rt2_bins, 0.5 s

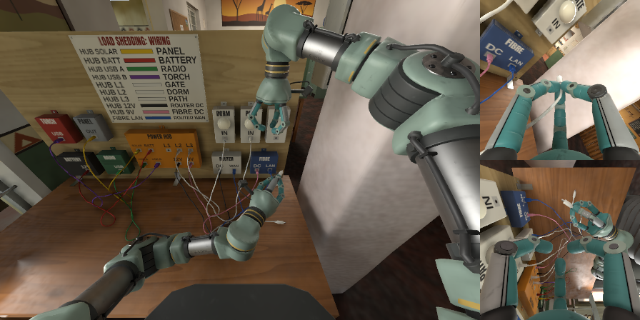R 572 -99 386, 0 1 -100, -86 50 1, 26, tips 0 -21 133, 18 10 132, -18 11 133. L 524 -135 222, 84 -53 10, -18 -9 98, 1, tips 0 10 144, 7 -4 143, -7 -4 144. Base. Head 0 36. Camera 115 -8 607, 81 0 -59, 0 -100 -1

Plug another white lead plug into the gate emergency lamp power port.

0 128 133 128 127 128 128 208 128 128 128 128 128 128 128 128 128 128 132 129 128 128 128 255 128 128 128 128 128 128 128 128 128 128 114 128 128 128
